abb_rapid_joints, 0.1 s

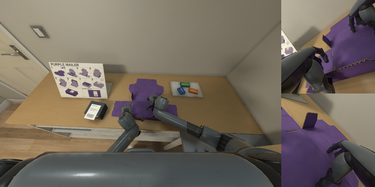R joints 14 36 -57 100 1 -52 57, 499 -87 16, 1 2 -100, 97 22 1, 62, tips 17 -8 123, 28 98 124, 6 43 75, -13 40 67. L joints -18 11 -44 109 -38 -65 59, 401 85 39, 6 3 -100, -98 -20 -7, 28, tips 15 -16 108, 27 -77 109, 6 -44 75, -12 -35 95. Torso joints 767. Base. Head 0 55. Camera 116 0 711, 58 0 -82, 0 -100 0
T_ROB_R: MoveAbsJ [14.5,36.2,-57.2,100.1,0.9,-52.2,57.5], vmax, fine, tool0;
T_ROB_R: g_MoveTo 62.4;
T_ROB_R: Set_thumb [17.4,-8.1,122.8];
T_ROB_R: Set_index [28.3,98.3,124.3];
T_ROB_R: Set_middle [5.6,43.5,75.1];
T_ROB_R: Set_ring [-13.1,39.8,67.0];
T_ROB_L: MoveAbsJ [-18.2,11.4,-44.2,108.9,-38.5,-65.0,59.5], vmax, fine, tool0;
T_ROB_L: g_MoveTo 27.7;
T_ROB_L: Set_thumb [14.7,-16.1,107.6];
T_ROB_L: Set_index [26.7,-76.8,109.0];
T_ROB_L: Set_middle [5.6,-43.8,74.7];
T_ROB_L: Set_ring [-12.0,-35.0,95.3];
Set_torso [766.5];
Set_base [0.0,0.0,0.0];
Set_head [0.1,54.9];

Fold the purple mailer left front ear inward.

T_ROB_R: MoveAbsJ [14.6,35.4,-58.2,97.0,0.9,-51.1,57.1], vmax, fine, tool0;
T_ROB_R: g_MoveTo 47.6;
T_ROB_R: Set_thumb [15.4,4.9,124.8];
T_ROB_R: Set_index [27.3,88.3,126.3];
T_ROB_R: Set_middle [5.6,43.5,75.2];
T_ROB_R: Set_ring [-13.2,39.8,67.1];
T_ROB_L: MoveAbsJ [-15.3,12.3,-44.3,108.4,-34.9,-67.4,59.2], vmax, fine, tool0;
T_ROB_L: g_MoveTo 26.4;
T_ROB_L: Set_thumb [13.3,-17.7,106.8];
T_ROB_L: Set_index [26.9,-76.7,108.7];
T_ROB_L: Set_middle [5.6,-44.5,74.8];
T_ROB_L: Set_ring [-12.0,-33.0,94.6];
Set_torso [765.1];
Set_base [-0.1,0.0,0.0];
